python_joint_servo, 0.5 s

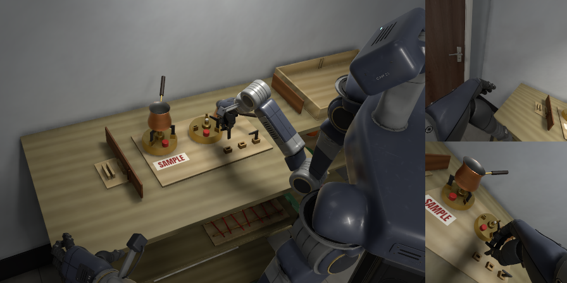R joints 22 15 -9 116 -16 -97 15, 436 -348 126, -6 -8 -100, 81 -59 0, 0, tips 15 40 124, 23 54 125, 6 54 125, -10 41 57, -22 41 51. L joints 42 32 -2 99 60 -89 10, 521 312 268, 31 -72 -62, -95 -24 -20, 96, tips 15 12 123, 21 -106 124, 4 -106 125, -13 -107 122, -28 -104 102. Torso joints 577. Base. Camera 160 736 1052, 21 -72 -67, -93 -35 8
right.servo_j([0.391, 0.268, -0.159, 2.018, -0.274, -1.696, 0.256])
right.gripper.move(0.000)
right.move_thumb(0.015, 0.040, 0.124)
right.move_index(0.023, 0.054, 0.125)
right.move_middle(0.006, 0.054, 0.125)
right.move_ring(-0.010, 0.041, 0.057)
right.move_little(-0.022, 0.041, 0.051)
left.servo_j([0.741, 0.551, -0.031, 1.735, 1.055, -1.551, 0.179])
left.gripper.move(0.096)
left.move_thumb(0.015, 0.012, 0.123)
left.move_index(0.021, -0.106, 0.124)
left.move_middle(0.004, -0.106, 0.125)
left.move_ring(-0.013, -0.107, 0.122)
left.move_little(-0.028, -0.104, 0.102)
torso.move(0.577)
base.move(0.000, 0.000, 0.000)

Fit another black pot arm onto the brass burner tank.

right.servo_j([0.622, 0.653, -0.051, 1.652, 0.326, -1.713, -0.421])
right.gripper.move(0.001)
right.move_thumb(0.016, 0.053, 0.119)
right.move_index(0.023, 0.048, 0.122)
right.move_middle(0.005, 0.047, 0.122)
right.move_ring(-0.011, 0.042, 0.057)
right.move_little(-0.021, 0.041, 0.051)
left.servo_j([0.742, 0.552, -0.031, 1.736, 1.056, -1.552, 0.180])
